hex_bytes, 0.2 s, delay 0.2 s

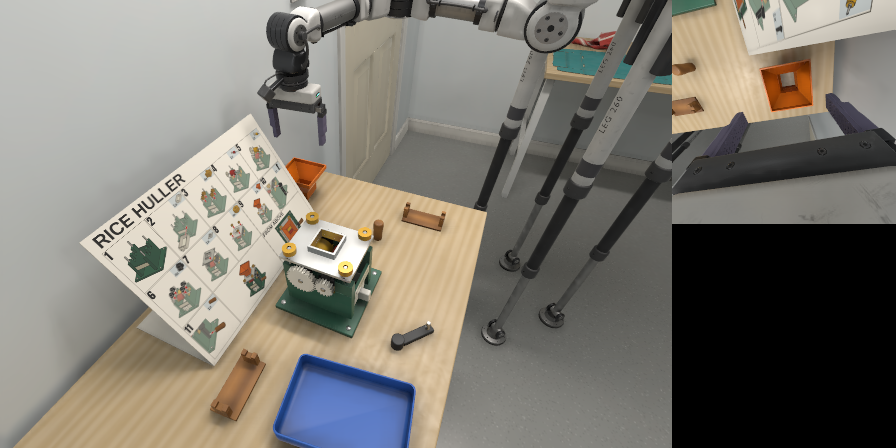R -99 424 749, 0 100 -1, -93 1 37, 110. Base. Camera 614, -2 69 72, 100 2 0

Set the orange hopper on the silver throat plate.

7FC80A972800800800000800800800
